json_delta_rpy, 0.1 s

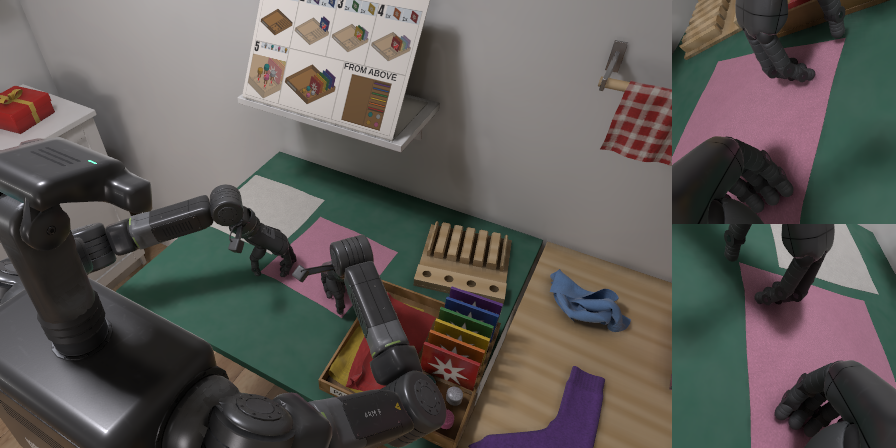R 507 -49 19, -11 -13 -99, 64 75 -17, 44, tips 15 17 124, 21 76 125, 4 77 125, -13 77 122, -28 79 109. L 509 135 20, -10 12 -99, -63 76 16, 45, tips 15 -16 124, 21 -76 126, 4 -77 125, -12 -78 122, -28 -80 109. Base. Camera -147 -469 956, 63 40 -67, 51 -86 -3

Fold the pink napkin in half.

{"right": {"position": {"x": -4.7, "y": 0.0, "z": 0.0}}, "left": {"position": {"x": -4.6, "y": 0.5, "z": -0.6}, "grip": 0.46}}
